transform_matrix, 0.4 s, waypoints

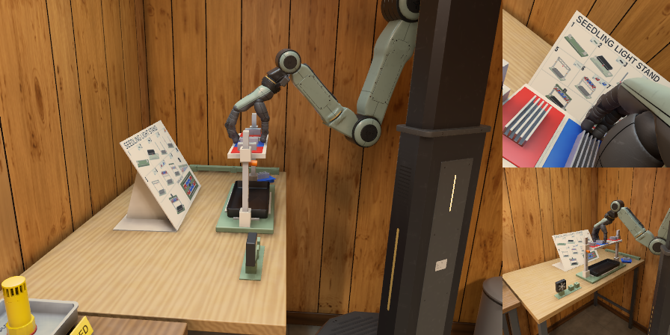R 199 472 255, -4 -2 -100, 47 88 -4, 67, tips 20 13 149, 27 99 150, 5 99 150, -17 98 146. Base. Camera -894 966 489, 88 -40 -27, -41 -91 1
matrix: -0.883 0.468 -0.041 0.199 0.469 0.883 -0.024 0.472 0.025 -0.040 -0.999 0.255; gripper: 0.067; thumb: 0.020 0.013 0.149; index: 0.027 0.099 0.150; middle: 0.005 0.099 0.150; ring: -0.017 0.098 0.146
base: 0.000 0.000 0.000

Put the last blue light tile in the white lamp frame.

matrix: -0.883 0.468 -0.041 0.199 0.469 0.883 -0.024 0.472 0.025 -0.040 -0.999 0.267; gripper: 0.068; ring: -0.017 0.100 0.146
